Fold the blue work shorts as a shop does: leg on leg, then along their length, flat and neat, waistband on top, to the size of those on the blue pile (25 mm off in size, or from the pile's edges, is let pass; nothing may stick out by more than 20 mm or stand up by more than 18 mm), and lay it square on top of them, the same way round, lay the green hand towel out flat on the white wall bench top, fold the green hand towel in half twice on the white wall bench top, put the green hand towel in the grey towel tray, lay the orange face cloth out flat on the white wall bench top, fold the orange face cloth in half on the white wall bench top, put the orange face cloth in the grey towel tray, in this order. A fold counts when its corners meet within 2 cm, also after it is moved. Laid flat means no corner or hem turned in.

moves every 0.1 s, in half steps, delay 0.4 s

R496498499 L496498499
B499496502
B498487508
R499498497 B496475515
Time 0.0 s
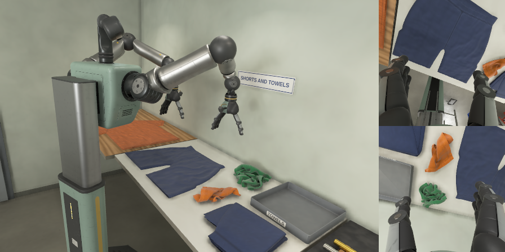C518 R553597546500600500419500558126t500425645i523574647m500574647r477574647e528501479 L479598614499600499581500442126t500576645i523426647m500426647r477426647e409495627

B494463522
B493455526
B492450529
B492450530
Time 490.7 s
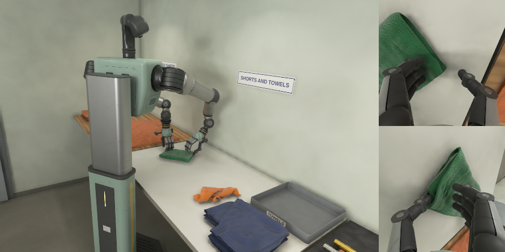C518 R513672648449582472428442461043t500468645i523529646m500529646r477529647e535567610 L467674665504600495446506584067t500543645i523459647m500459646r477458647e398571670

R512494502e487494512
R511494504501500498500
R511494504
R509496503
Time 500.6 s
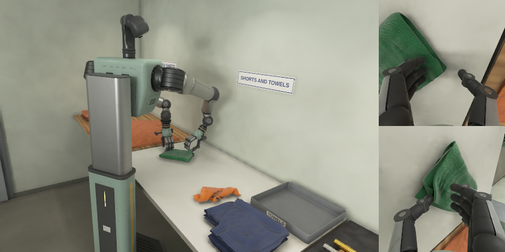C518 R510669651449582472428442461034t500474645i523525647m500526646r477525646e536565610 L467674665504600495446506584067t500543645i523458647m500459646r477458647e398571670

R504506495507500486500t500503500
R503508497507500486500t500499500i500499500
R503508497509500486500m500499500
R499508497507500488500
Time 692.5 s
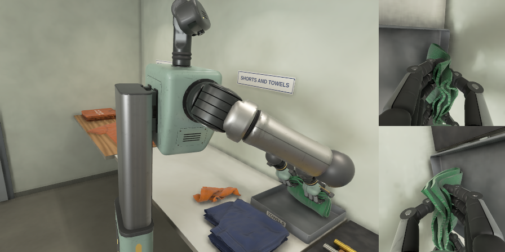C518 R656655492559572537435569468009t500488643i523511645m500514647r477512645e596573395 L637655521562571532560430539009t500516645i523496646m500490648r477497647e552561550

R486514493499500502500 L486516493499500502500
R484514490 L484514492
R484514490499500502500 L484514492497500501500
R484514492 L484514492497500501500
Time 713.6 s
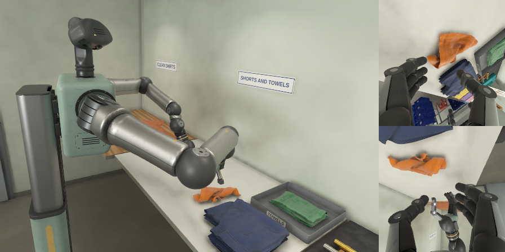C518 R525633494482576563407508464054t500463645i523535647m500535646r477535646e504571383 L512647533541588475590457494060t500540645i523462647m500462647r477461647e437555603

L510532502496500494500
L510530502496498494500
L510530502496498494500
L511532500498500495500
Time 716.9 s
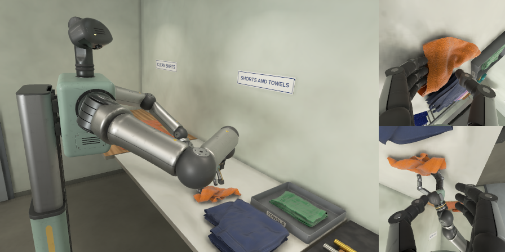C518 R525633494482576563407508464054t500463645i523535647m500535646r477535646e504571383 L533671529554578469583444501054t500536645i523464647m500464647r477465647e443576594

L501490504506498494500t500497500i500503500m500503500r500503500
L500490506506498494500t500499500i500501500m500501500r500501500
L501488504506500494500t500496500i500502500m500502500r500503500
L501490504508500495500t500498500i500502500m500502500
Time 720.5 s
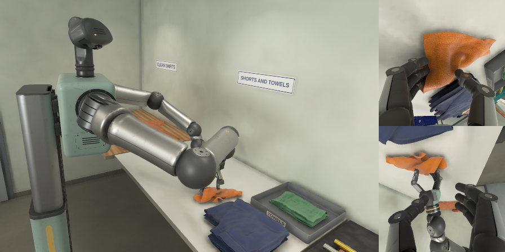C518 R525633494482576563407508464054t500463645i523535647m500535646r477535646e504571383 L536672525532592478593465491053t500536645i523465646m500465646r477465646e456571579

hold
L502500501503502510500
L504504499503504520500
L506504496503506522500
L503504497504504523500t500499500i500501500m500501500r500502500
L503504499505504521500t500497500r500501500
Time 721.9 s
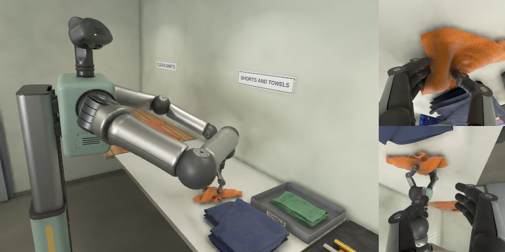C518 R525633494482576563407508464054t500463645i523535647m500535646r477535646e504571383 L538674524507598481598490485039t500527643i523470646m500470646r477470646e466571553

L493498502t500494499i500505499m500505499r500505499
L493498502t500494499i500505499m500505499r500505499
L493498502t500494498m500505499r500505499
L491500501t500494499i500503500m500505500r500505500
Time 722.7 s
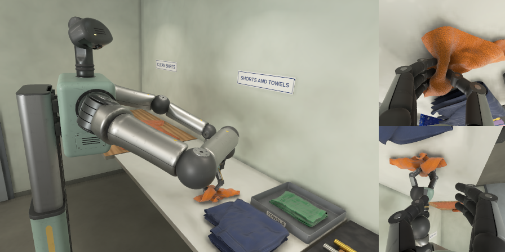C518 R525633494482576563407508464054t500463645i523535647m500535646r477535646e504571383 L536674524507598481598490485016t500515642i523483645m500481645r477482645e465571555

L494500500t500494498m500505499
Lt500493498i500502500m500505499r500504499
L491498501
Li500502500m500505499r500505499
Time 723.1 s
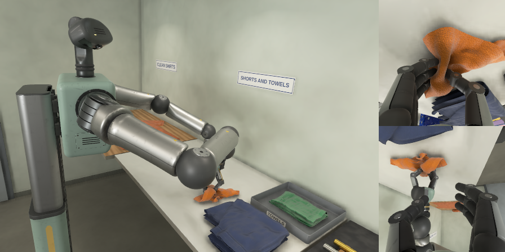C518 R525633494482576563407508464054t500463645i523535647m500535646r477535646e504571383 L536675524507598481598490485012t500513642i523486645m500484646r477484646e465571557

L493500502t500493498m500506499
hold
Lt500492497
Li500502500m500507498r500505499
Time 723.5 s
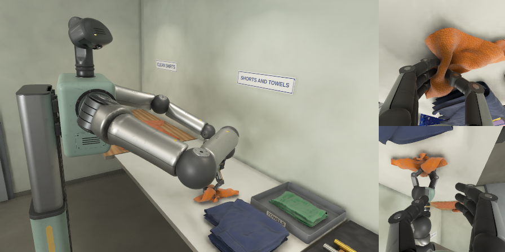C518 R525633494482576563407508464054t500463645i523535647m500535646r477535646e504571383 L535675524507598481598490485011t500512642i523488645m500484646r477485645e465571557

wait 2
L495494502r500505498
L494488504t500491497
L494480506500498500500
L491472507500496500500i500501499m500507498r500505499
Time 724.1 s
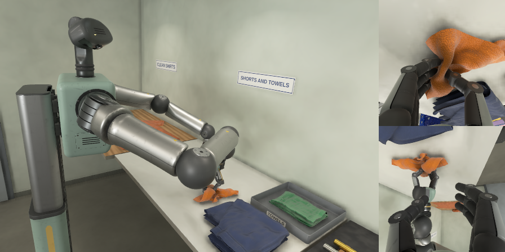C518 R525633494482576563407508464054t500463645i523535647m500535646r477535646e504571383 L535675524507598481598490485010t500512643i523490645m500485646r477486646e465571558

L488462510502496501500
L486454514502494501500i500502500
L484446515500494500500i500502500m500508498
L481440518501494498500
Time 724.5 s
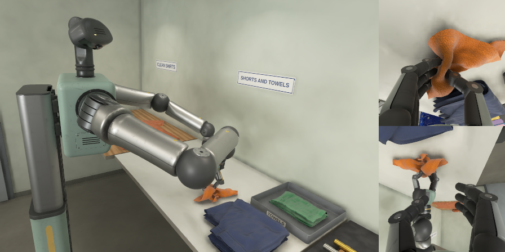C518 R525633494482576563407508464054t500463645i523535647m500535646r477535646e504571383 L534672525507598481599491486009t500511643i523490645m500485646r477487645e464569560

L478436520502492501500t500491496r500506498
L478436520502492501500
L478438520502492501500m500508497
L477440522502492501500e486460527
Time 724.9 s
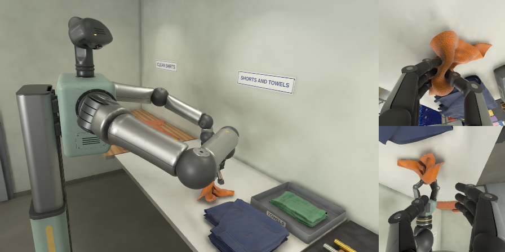C518 R525633494482576563407508464054t500463645i523535647m500535646r477535646e504571383 L531660529508598483599490491009t500511643i523491645m500485647r477487646e462561570

L475438523502492501500
L471440521502494501500
L469442521502494501500
L469442521502492501500
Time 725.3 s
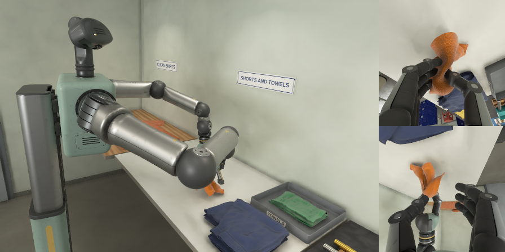C518 R525633494482576563407508464054t500463645i523535647m500535646r477535646e504571383 L527648533509598485599491496009t500511643i523492645m500485647r477488646e459555577

L467442522500492500500e476454525
L463442521500494500500e472448526
L461442520502494501500e472458524
L460442522502492501500e472456520
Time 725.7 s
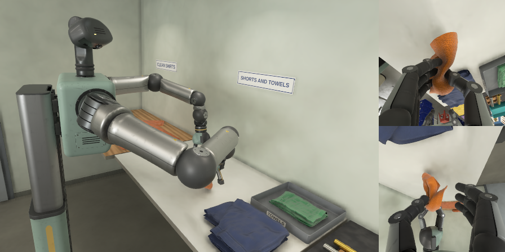C518 R525633494482576563407508464054t500463645i523535647m500535646r477535646e504571383 L522635538509599487600491501009t500511643i523492645m500485647r477488646e455547584

L460446522502492501500e468448518
L458448521502492501500e469454516
L462454516e472462513
L467458516500496500500e471460511
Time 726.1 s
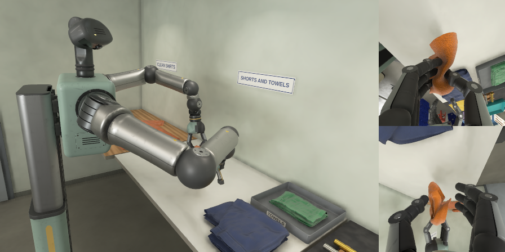C518 R525633494482576563407508464054t500463645i523535647m500535646r477535646e504571383 L514623542511599489599490506008t500511643i523492645m500485647r477488646e448537591

L471468515502494501500e476470508
L475476510e485484505
L483482507499498502500
L490488505
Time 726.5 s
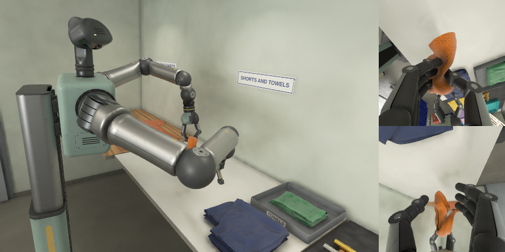C518 R525633494482576563407508464054t500463645i523535647m500535646r477535646e504571383 L506612546511599490599490511008t500511643i523492645m500485647r477488646e440527595

hold
hold
hold
hold
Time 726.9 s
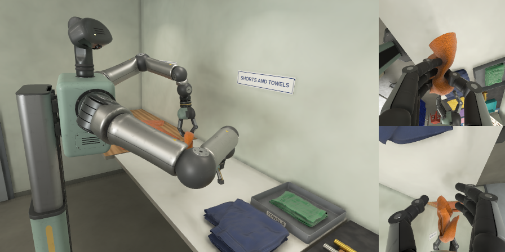C518 R525633494482576563407508464054t500463645i523535647m500535646r477535646e504571383 L502607548511599491599491514008t500511643i523492645m500485647r477488646e435522597

hold
hold
hold
hold
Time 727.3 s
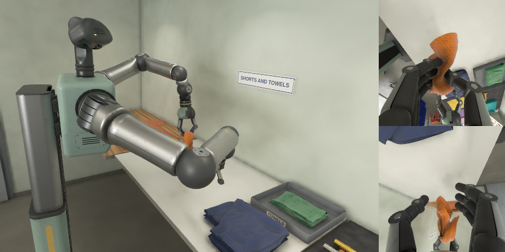C518 R525633494482576563407508464054t500463645i523535647m500535646r477535646e504571383 L502607548511599491599491513008t500511643i523492645m500485647r477488646e435522597

hold
hold
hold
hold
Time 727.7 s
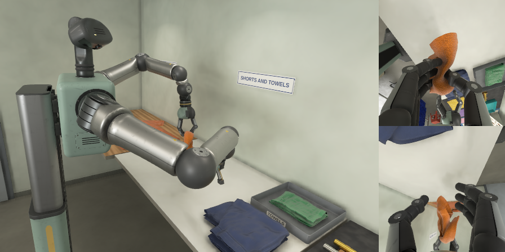C518 R525633494482576563407508464054t500463645i523535647m500535646r477535646e504571383 L502607548510599491599491513008t500511643i523492645m500485647r477488646e435522597

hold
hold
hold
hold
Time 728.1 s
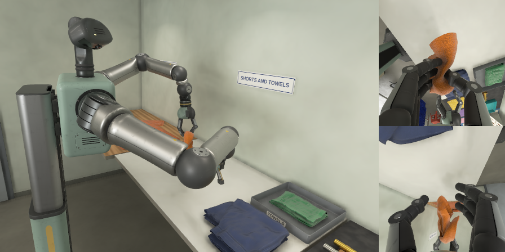C518 R525633494482576563407508464054t500463645i523535647m500535646r477535646e504571383 L502607548510599491599491513008t500511643i523492645m500485647r477488646e435522597

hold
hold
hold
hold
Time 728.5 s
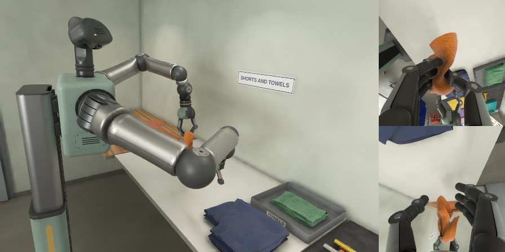C518 R525633494482576563407508464054t500463645i523535647m500535646r477535646e504571383 L502607548510599491599491513008t500511643i523492645m500485647r477488646e435522597

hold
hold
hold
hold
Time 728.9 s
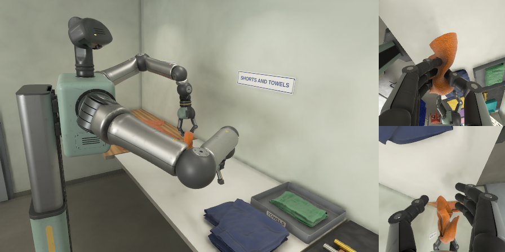C518 R525633494482576563407508464054t500463645i523535647m500535646r477535646e504571383 L502607548510599491599491513008t500511643i523492645m500485647r477488646e435522597

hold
R497496501 L496498501499498497500
R495492502501500503500 L496498501497496497500
R492488505503502503500 L495498502493496495500
R491486507504502506500 L497498503489494494500
R488480509506502506500 L495500502484492492500
R488474510507504509500 L494500504480490491500
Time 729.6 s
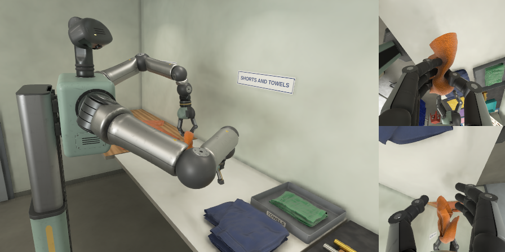C518 R525633494482576563407508464054t500463645i523535647m500535646r477535646e504571383 L502607548511599491599490514008t500511643i523492645m500485647r477488646e435522598

R485472512507504511500 L494498506478486490500
R484470514509504512500 L494500504476486489500
R484470514510504512500 L494500504475486487500
R485468512510504512500 L492500504475486487500
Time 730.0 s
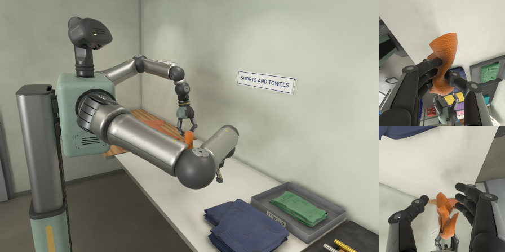C518 R524630496480573565406506465054t500463645i523535647m500535646r477535646e504571382 L502607549516597484597487519008t500511643i523492645m500486646r477488646e431525602

R483468511509504512500 L494500504477486487500
R485468512509504512500 L495500502477486487500
R485470512509504512500 L495500502475486487500
R485470512509504512500 L494500504475486487500
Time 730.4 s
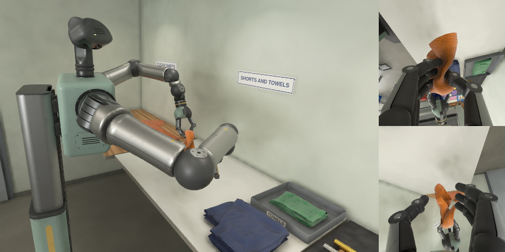C518 R521623499476567571405499469054t500463645i523535647m500535646r477535646e503571381 L502607549526592469593484532008t500511643i523492645m500486646r477488646e420532611

R484470514510504512500 L494500504475488487500
R485470512511504510500 L495500502476488489500
R485470512511504510500 L495500502476486489500
R485470512509504512500 L496500501477486487500
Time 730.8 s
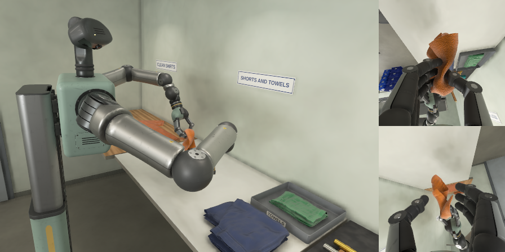C518 R518616502472559576404492472054t500463645i523535647m500535646r477535646e502571380 L501607550540580456587482546007t500511643i523492645m500486646r477488646e405543619

R485472512509504512500 L493502502477486487500e454524509
R488474510507504509500 L495500502479488488500
R489480507505502508500 L496500501482490491500
R492484505506502506500 L496500501488494493500t500492497
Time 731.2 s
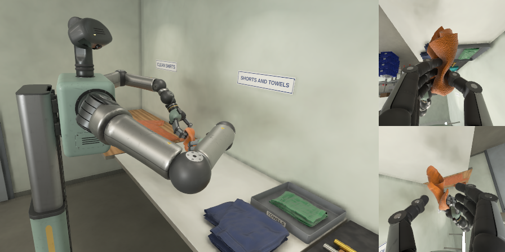C518 R515609505470550581405486474054t500463645i523535647m500535646r477535646e501572378 L501608550551568447580485558007t500510643i523492645m500486646r477489646e395550622

R494488504 L498500499491496495500i500501500
R496492501501500503500 L498500499495496496500m500507498
R496496501501500503500
R498498499 L496498499t500492496m500508498r500505498
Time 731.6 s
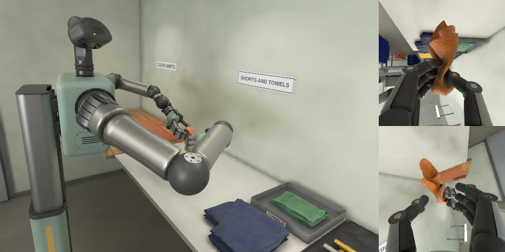C518 R513604507469544584405480475054t500463645i523535647m500535646r477535646e500573378 L500608551560556443574488566006t500510643i523492645m500486646r477489646e388554622

Li500501499
hold
hold
hold
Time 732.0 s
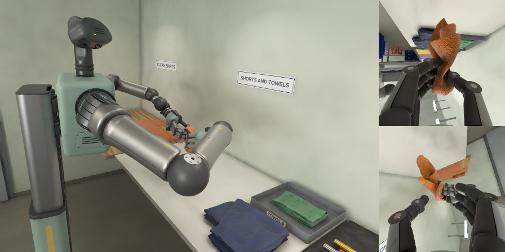C518 R512603507468542585406479475054t500463645i523535647m500535646r477535646e500573378 L501608551563553442572488568006t500510643i523493645m500486646r477489646e387555622

hold
hold
hold
R493504521513502500500t500503500i500496500m500497500r500497500
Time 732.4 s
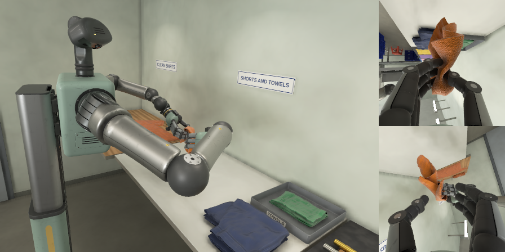C518 R512603507468542585405479475054t500463645i523535647m500535646r477535646e500573377 L500608551562553442572488568006t500510643i523493644m500486646r477489646e386555622

R487510542525506503500t500505500i500495500m500495500r500495500
R484514550529508502500i500495500
R486512546527506501500t500505500i500495500m500495500r500495500
R490506526516504502500t500505500i500495500m500495500r500495500
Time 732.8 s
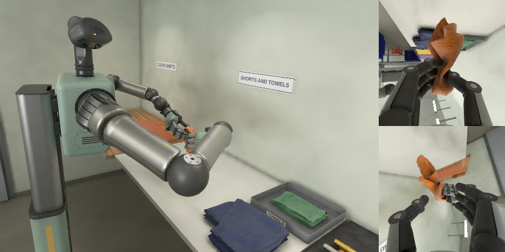C518 R512603507468542585405479475054t500463645i523535647m500535646r477535646e500573377 L500608551562553442572488568006t500510643i523493644m500486646r477489646e386555622

R495500509t500502500i500499500m500499500r500499500
Rt500504500i500498500m500498500r500499500
Rt500501500r500499500
R497500501t500502500m500499500r500499500
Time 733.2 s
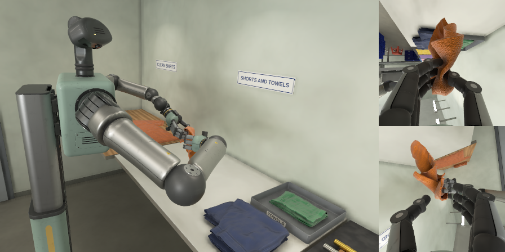C518 R510605517472525593405482475045t500468645i523530647m500531646r477530646e498582380 L500608551562553442572488568006t500510643i523493644m500486646r477489646e386555622

R493502512i500499500m500499500
R489504526t500502500i500499500
R487504536t500506499i500497500m500497500r500497500
R487504536t500502500
R488504534t500502500i500499500m500499500r500499500
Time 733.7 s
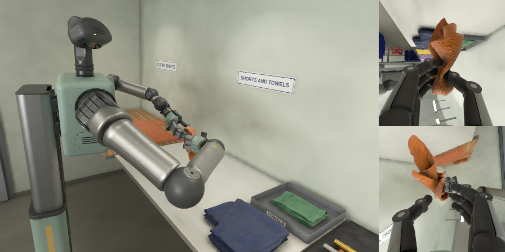C518 R510606519472522593405482476038t500471645i523527647m500527646r477527646e498584381 L500608551562553442572488568006t500510643i523493644m500486646r477489646e386555622

R488504528t500505499i500497500m500497500r500498500
R491502518t500502500i500497500r500498500
R495500509t500501500i500499500m500499500r500499500
R495500502t500504499i500497499m500498499r500497499
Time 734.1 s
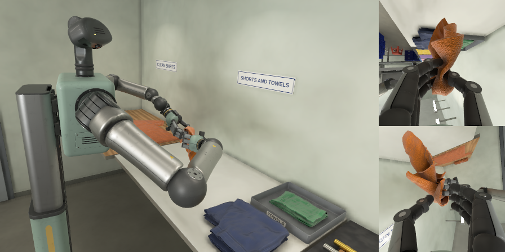C518 R507607527472522593405482476033t500474645i523525647m500525646r477525646e501587388 L500608551562553442572489568006t500510643i523493644m500486646r477489646e386555622

Rt500501500i500499500m500498500r500498500
Rt500501500i500499500m500499500r500499500
Rt500504499i500497500m500498500r500498500
R498498499t500501501i500498501m500499501r500499501
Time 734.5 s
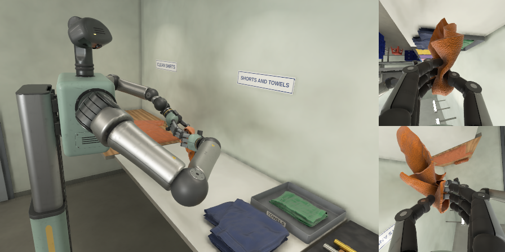C518 R506607531472522593405482476029t500477644i523523647m500523646r477524646e502589390 L500608551562553442572488568006t500510643i523493644m500486646r477489646e386555622

Rt500502501i500497501m500496501r500496501
Rt500500501i500499500m500499500r500499500
Rt500506499i500496499m500496499r500497499
Rt500501500i500498500m500499500r500499500
Rt500501500i500498500m500499500r500499500
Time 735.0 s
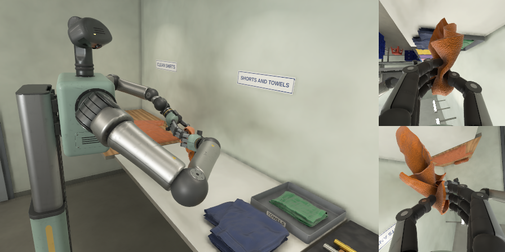C518 R506608531472522593405482476024t500480644i523520646m500521646r477521646e502589390 L500608551562553442572488568006t500510643i523493644m500486646r477489646e386555622

Rt500501500i500498500m500497500r500496500
Rt500503499m500499499r500499499
Rt500501500m500499500r500499500
Rt500499500
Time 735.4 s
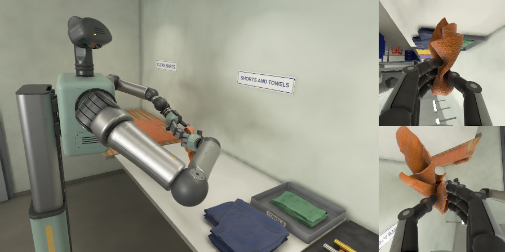C518 R506608531472522593405482476018t500482644i523517647m500518646r477519646e502589390 L500608551562553442572488568006t500510643i523493644m500486646r477489646e386555622

Rt500503499i500498499m500498500r500498500
Rt500507498i500496499m500496499r500496499
Rt500509497i500495499m500495499r500495499
Ri500495499m500496499r500496499
Rt500506498i500496499m500496499r500496499
Ri500497499r500497499
